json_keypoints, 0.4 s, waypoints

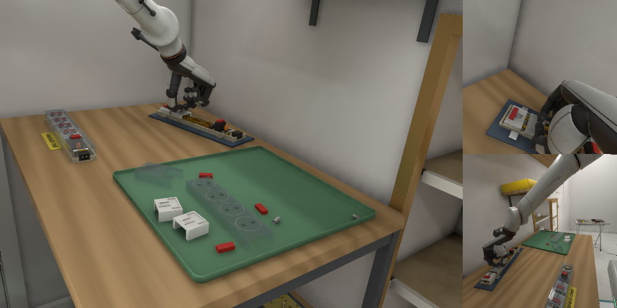R 686 231 32, -4 17 -98, 97 24 0, 0, tips 25 55 155, 26 78 156, 9 63 95, -14 59 85, -30 57 78. Camera 207 -762 365, 51 77 -38, 85 -53 8
{"arm": {"points": [691.4, 209.7, 149.7, 676.5, 228.1, 31.7, 695.9, 232.9, 31.7], "thumb": [24.7, 55.0, 154.6], "index": [26.3, 77.8, 156.4], "middle": [9.3, 62.6, 95.4], "ring": [-14.0, 58.9, 85.4], "little": [-30.2, 56.8, 77.6]}}

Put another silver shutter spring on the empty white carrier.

{"arm": {"points": [691.5, 209.8, 149.8, 676.5, 228.2, 31.8, 695.9, 233.0, 31.7], "thumb": [24.6, 52.8, 154.8], "index": [26.3, 80.8, 156.6], "middle": [9.3, 62.6, 96.5], "ring": [-14.0, 58.9, 86.4], "little": [-30.2, 56.8, 78.6]}}
